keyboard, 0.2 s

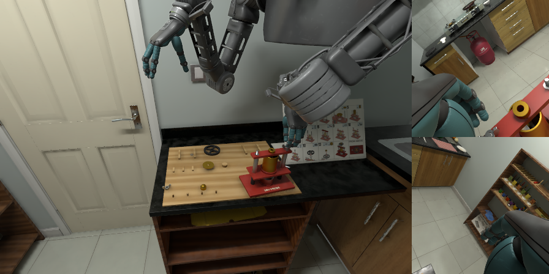R -115 123 600, 0 100 0, -81 0 -58, 96, tips 15 -12 123, 21 106 124, 4 106 125, -13 107 122. L 306 392 610, 0 100 0, -5 0 100, 23, tips 15 -28 124, 24 -66 125, 6 -66 125, -10 -40 64. Base. Camera 1465, -1 51 86, 100 2 0

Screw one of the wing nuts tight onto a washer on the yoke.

L> r5 s1 q25 z5 index -1 1 1
